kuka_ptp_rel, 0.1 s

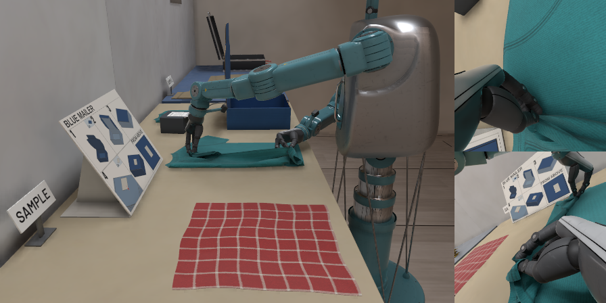R joints 22 25 -70 106 8 -7 94, 304 128 52, -26 94 -24, 96 28 4, 0, tips 16 44 123, 27 53 125, 3 53 124. L joints 80 7 -81 36 63 -65 -17, 644 167 28, -13 49 -86, -68 59 44, 0, tips 11 -44 123, 21 -49 124, 4 -56 126. Torso joints 295. Base. Camera 103 1397 503, 30 -89 -34, -95 -31 -2

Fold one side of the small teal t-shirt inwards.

R: PTP_REL {A1 -0.06, A2 0.28, A3 0.05, A4 -0.18, A5 0.42, A6 0.36, A7 0.33}
R: GRIP(0.4)
R: SET_thumb({thumb_x -1.3, thumb_y -6.9, thumb_z 5.0})
R: SET_index({index_x 0.4, index_y 3.4, index_z 2.2})
R: SET_middle({middle_x 0.0, middle_y 2.5, middle_z 1.9})
L: PTP_REL {A1 0.09, A2 -0.06, A3 0.02, A4 0.07, A5 -0.02, A6 -0.15, A7 0.10}
L: SET_thumb({thumb_x -1.1, thumb_y 6.6, thumb_z 3.9})
L: SET_index({index_x 0.9, index_y -4.6, index_z 2.1})
L: SET_middle({middle_x -0.4, middle_y -1.7, middle_z 1.1})
